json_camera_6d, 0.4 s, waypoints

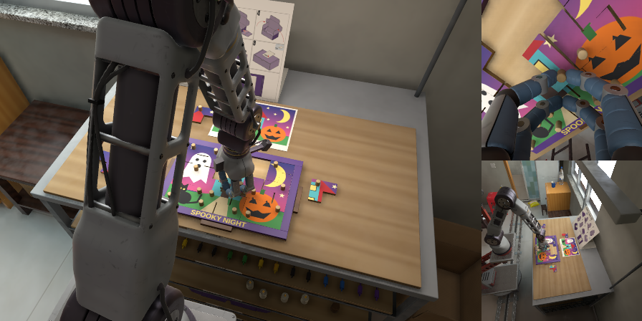R -16 65 900, -4 60 80, 48 71 -51, 7, tips 18 -11 146, 18 12 146, -18 7 144, -18 -5 144. Base. Camera 1677, -1 -63 -78
{"arm": {"position": [-0.016, 0.065, 0.900], "rotation": [0.875, -0.365, 0.319, 0.483, 0.711, -0.512], "gripper": 0.007, "thumb": [0.018, -0.011, 0.146], "index": [0.018, 0.012, 0.146], "middle": [-0.018, 0.007, 0.144], "ring": [-0.018, -0.005, 0.144]}, "base": [0.000, 0.000, 0.000]}

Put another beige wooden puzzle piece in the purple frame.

{"arm": {"position": [-0.013, 0.071, 0.905], "rotation": [0.874, -0.365, 0.320, 0.484, 0.711, -0.510], "gripper": 0.000, "thumb": [0.018, -0.002, 0.142], "index": [0.018, 0.000, 0.141], "middle": [-0.018, 0.001, 0.141], "ring": [-0.018, 0.000, 0.141]}, "base": [0.000, 0.000, 0.000]}
